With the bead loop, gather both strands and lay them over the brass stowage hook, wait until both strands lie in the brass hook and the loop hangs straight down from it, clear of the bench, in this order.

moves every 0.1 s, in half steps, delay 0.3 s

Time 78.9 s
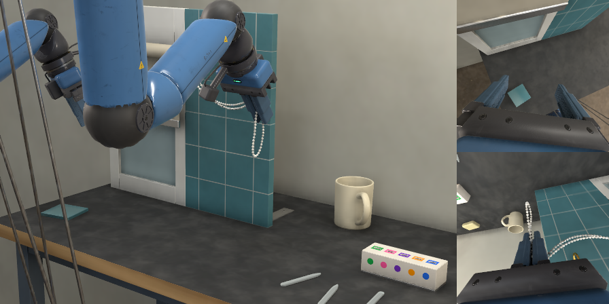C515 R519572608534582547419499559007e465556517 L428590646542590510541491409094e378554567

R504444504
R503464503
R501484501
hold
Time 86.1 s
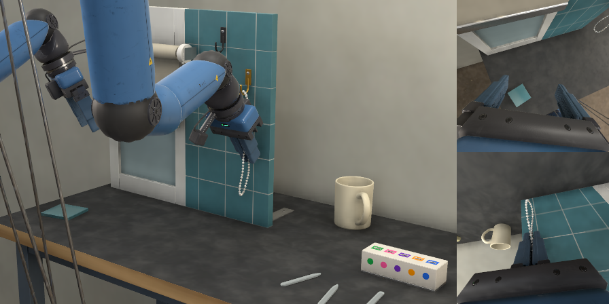C515 R511602625534582546419500559007e465556522 L428590646542590510541491409094e378554567

hold
hold
R500498500
hold
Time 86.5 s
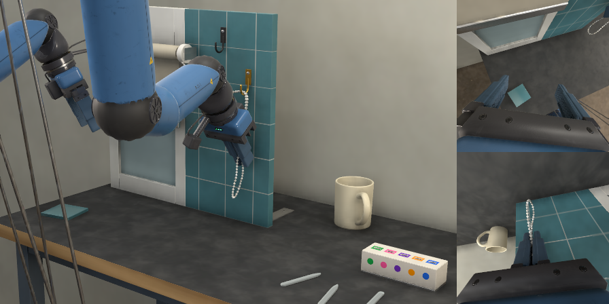C515 R510603626534582546419500559007e465556523 L428590646542590510541491409094e378554567

hold
hold
hold
hold
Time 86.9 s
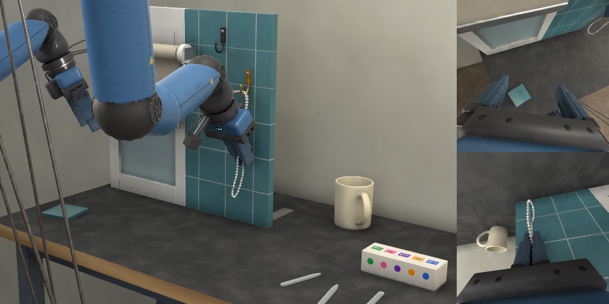C515 R510603626534582546419500559007e465556523 L428590646542590510541491409094e378554567

hold
hold
hold
hold
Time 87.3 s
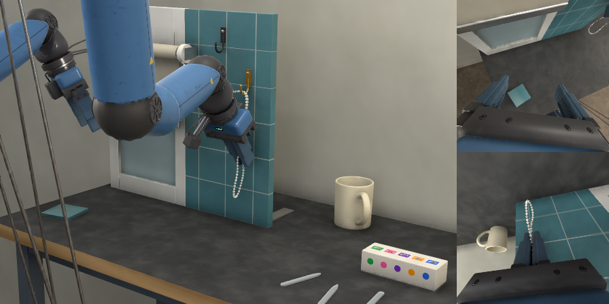C515 R510603626534582546419500559007e465556523 L428590646542590510541491409094e378554567

hold
hold
hold
hold
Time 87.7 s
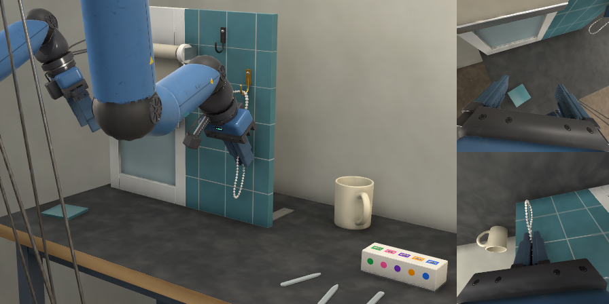C515 R510603626534582546419500559007e465556523 L428590646542590510541491409094e378554567

hold
hold
hold
hold
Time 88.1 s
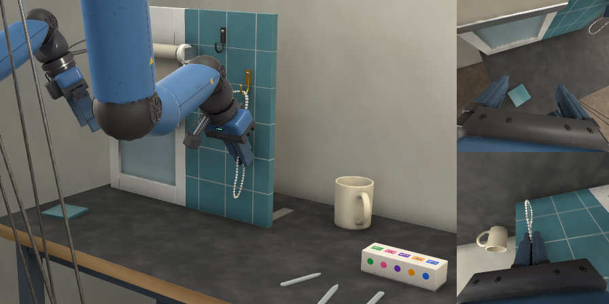C515 R510603626534582546419500559007e465556523 L428590646542590510541491409094e378554567

hold
hold
hold
hold
